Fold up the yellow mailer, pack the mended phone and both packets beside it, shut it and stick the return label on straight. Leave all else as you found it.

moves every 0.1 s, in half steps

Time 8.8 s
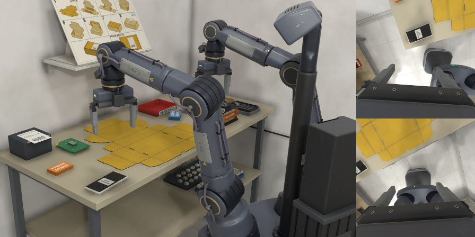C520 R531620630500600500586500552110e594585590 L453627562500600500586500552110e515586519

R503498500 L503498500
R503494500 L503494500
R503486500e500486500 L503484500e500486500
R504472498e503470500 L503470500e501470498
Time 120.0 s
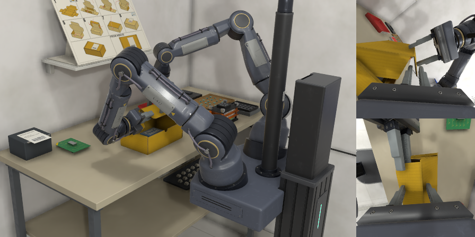C520 R479646666486598511423483561056e559564679 L475647652562500578548421461016e464580576

L487498480
L469500461497500500528
L444502455488498499500
L428506466476498499500
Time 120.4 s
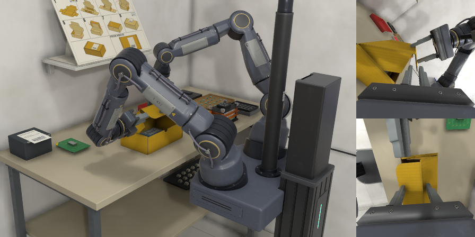C520 R479646666487598511423483561056e559564679 L468648646562502578548420465021e464580572

L416514504450496500500e515486524
L415520546427492497500e524484558
L414522570415490496500e521498581
L417524573417490497500e512522594
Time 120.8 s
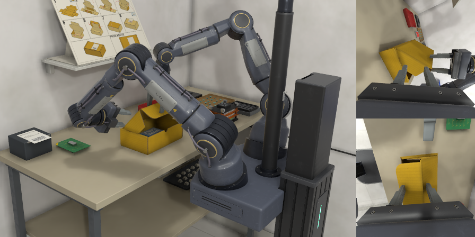C520 R479646666486598511423483561056e559564679 L449652652559537571547412507044e467578582

L429530577423490499500e506548605
L450538585431492498500
L492552590453494499500
L528562592472496501500
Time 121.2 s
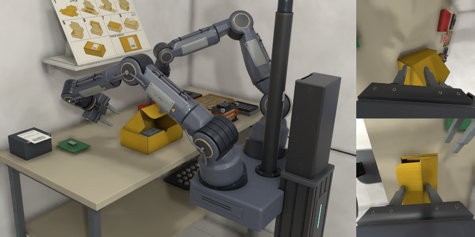C520 R479646666487598511423483561056e559564679 L439660669557566549544425550044e468591603

L550564580484498501500
L552558567493498500500
L551550551
R502500501500500500504 L549540535
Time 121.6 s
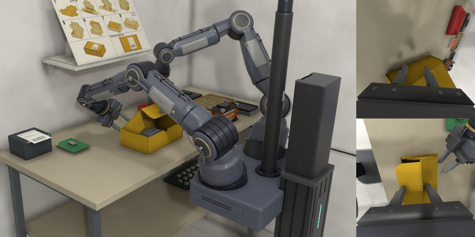C520 R479646666486598511423483561056e559564679 L449673684557569544543429556044e471598613

R499504504 L540524510
R494506508500500503500 L530510493
R488510513502498504500 L514500491
R485512516504496505500
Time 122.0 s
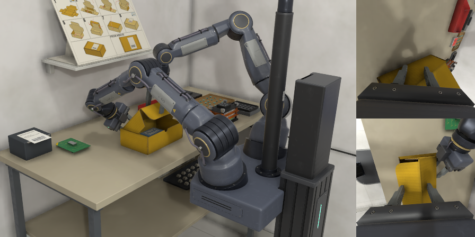C520 R478648667485598511423482561060e558565679 L455676685556569545543429556044e473595614

R488520513507498508500
R494524508508500509500
R500528503510500510500
R504530498509498512500
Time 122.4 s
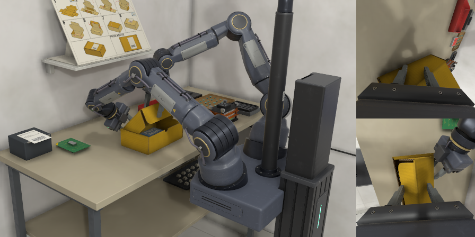C520 R476652669480597515423475559060e557565679 L455676685556569545543429556044e473595614

R508528496509498512500
R509528494509500512500
R506532495508502509500
R505534496e485508504
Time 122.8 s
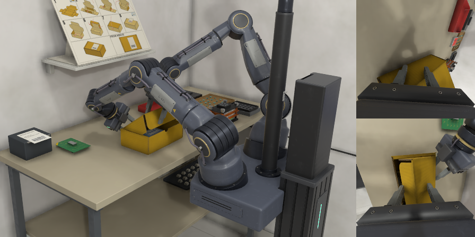C520 R477658668472594521426465557061e558563677 L455676685556569545543429556044e473595614

R504532498495500494500e481518516
R504528498488500486500e479524522
R504522498486500482500
R504518498486500482500
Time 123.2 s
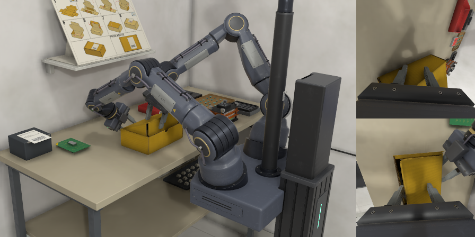C520 R478663668479596517423473558061e555567680 L455676685556569545543429556044e473595614

R501514498488500486500
R501510498492500491500
hold
R500506500
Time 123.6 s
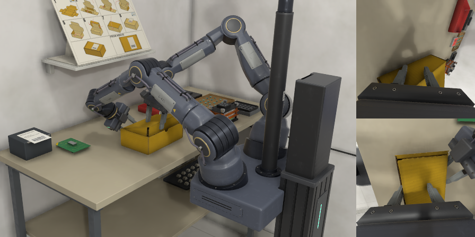C520 R478664668485598511422481560061e553569682 L455676685556569545543429556044e473595614

R500506500497500498500
hold
hold
R503508500496500492519
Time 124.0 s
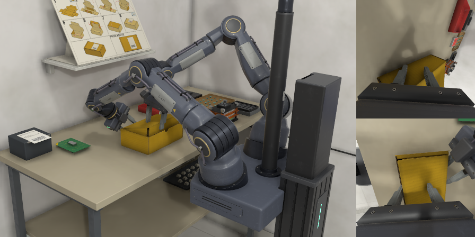C520 R478664667485598511422482560061e553570682 L455676685556569545543429556044e473595614

R505510496491500486500
R506514495488500483500
R508518493486500485500 L502496497
R506516495488500486500 L485486494
